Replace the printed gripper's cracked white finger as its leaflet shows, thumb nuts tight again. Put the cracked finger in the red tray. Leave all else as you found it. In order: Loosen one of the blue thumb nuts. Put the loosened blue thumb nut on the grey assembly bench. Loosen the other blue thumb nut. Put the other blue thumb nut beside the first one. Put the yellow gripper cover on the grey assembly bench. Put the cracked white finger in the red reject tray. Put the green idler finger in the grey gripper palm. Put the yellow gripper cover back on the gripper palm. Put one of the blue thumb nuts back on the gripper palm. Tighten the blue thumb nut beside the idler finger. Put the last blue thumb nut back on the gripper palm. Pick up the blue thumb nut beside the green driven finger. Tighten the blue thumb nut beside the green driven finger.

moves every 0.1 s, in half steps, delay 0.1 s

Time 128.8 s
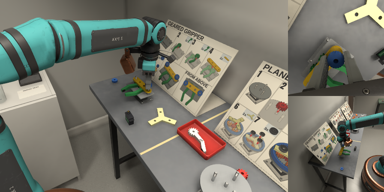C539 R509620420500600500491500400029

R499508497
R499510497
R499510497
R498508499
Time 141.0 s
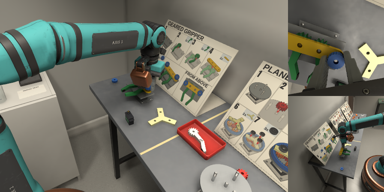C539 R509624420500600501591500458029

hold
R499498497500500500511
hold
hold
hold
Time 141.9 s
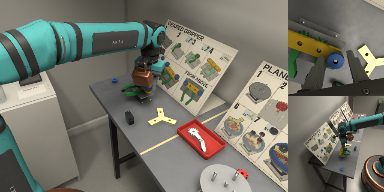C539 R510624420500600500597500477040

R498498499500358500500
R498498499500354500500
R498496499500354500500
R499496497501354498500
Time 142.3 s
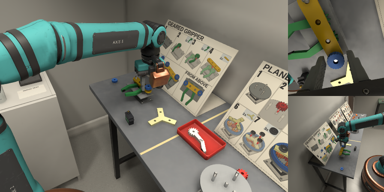C539 R510624420499600500589501546040

R499496497501354498500
R499498497501354498500
R498498499500354500500
R498498499500354500500
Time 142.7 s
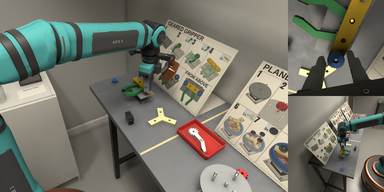C539 R510623420500600500517500598040

R498498499500354500500
R499498497500354500500
R499498497500354500500
R498498499502354501500
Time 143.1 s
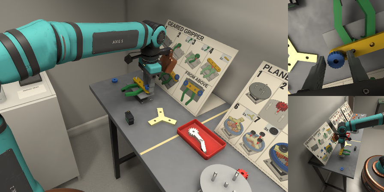C539 R510623420500600499448500585040

R498498499502354501500
R498498499502354501500
R499498497500354500500
R499496497500354500500
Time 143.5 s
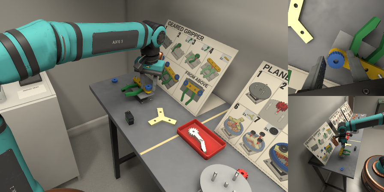C539 R510623420500600500401500510040

R499496497500354500500
R498496499500354500500
R498498499500354500500
R498498499500354500500
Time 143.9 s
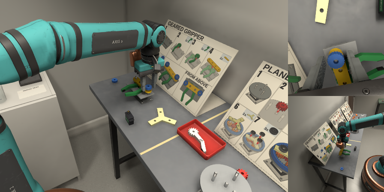C539 R509623420500600500425500434040

R500498500500354500500
R500498500500354500500
R500498500500354500500
R499498497499354502500
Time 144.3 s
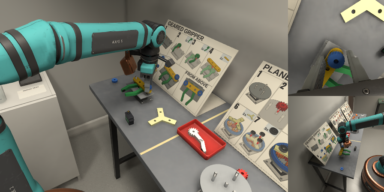C539 R510623420500600500487500401040

R499498497500364500500
R499498497500404500500
R498498499500448500500
hold
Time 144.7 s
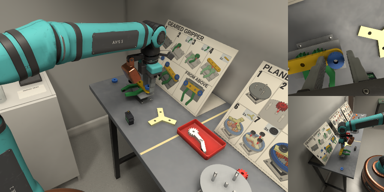C539 R510623420500600500553500415040

hold
hold
R499498497500500500484
hold
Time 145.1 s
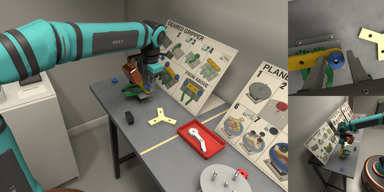C539 R510623420500600500557500418039

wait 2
R499498497500500500494
R498498499500528500500
R498498499500572500500
R498498499500614500500
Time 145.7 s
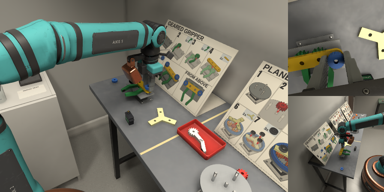C539 R510623420500600500546500411029

R499498497500636500500
R499498497500644500500
R499498497500646500500
R498498499500646500500
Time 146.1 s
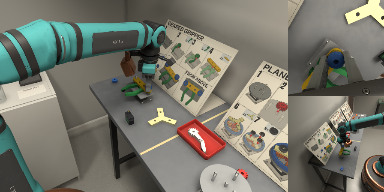C539 R510623420500600500470500405029

R498498499500646500500
R498498499500646500500
R498498499500646500500
R498498499500646500500
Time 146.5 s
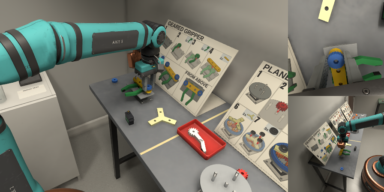C539 R510623420500600500415500448029

R498498499500646500500
R498498499500646500500
R498498499500646500500
R500498500500646500500
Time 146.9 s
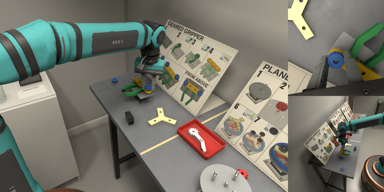C539 R509623420500600500404500527029

R500498500500646500500
R500498500500646500500
R501498498500648500500
R501498498500648500500
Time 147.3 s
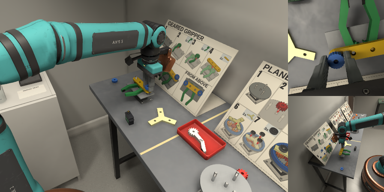C539 R509624420500600500464500593029

R501498498500646500500
R501498498500646500500
R501498498498646499500
R499498497498646499500
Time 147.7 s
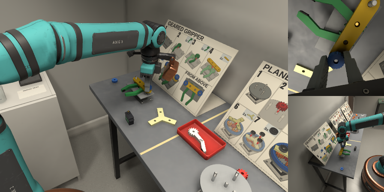C539 R509624420499600500534500594029

R499498497498646499500
R499498497498646499500
R499498497500646500500
R499498497500646500500
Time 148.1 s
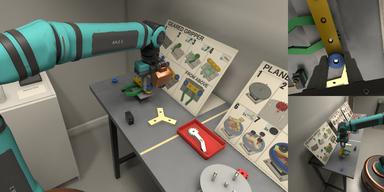C539 R509624420500600500596500529029

R499498497500646500500
R499498497500618500500
R499498497500574500500
hold
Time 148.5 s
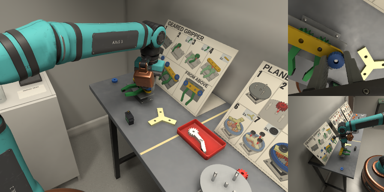C539 R510624420500600500594500465029

hold
hold
hold
R499498497500500500511
hold
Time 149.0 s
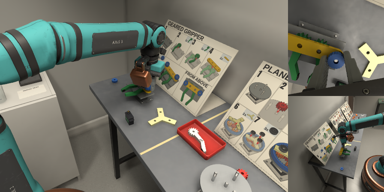C539 R510624420500600500590500457029

hold
hold
R498498499500490500500
R498498499500450500500
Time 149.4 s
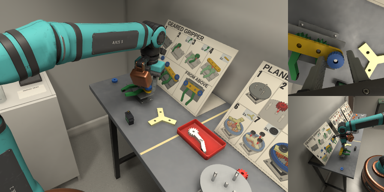C539 R510624420500600500590500457040

R498498499500406500500
R498498499500372500500
R498498499500358500500
R498498499500354500500
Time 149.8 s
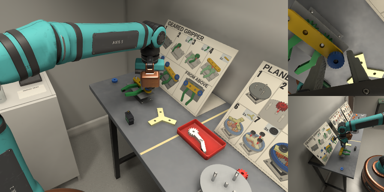C539 R510624420500600500599500516040

R499496497500354500500
R499496497500354500500
R499496497501354498500
R498498499501354498500
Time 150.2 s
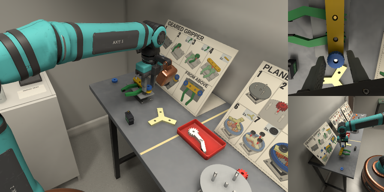C539 R510624420500600500563501577040

R498498499501354498500
R498498499500354500500
R498498499500354500500
R499498497500354500500
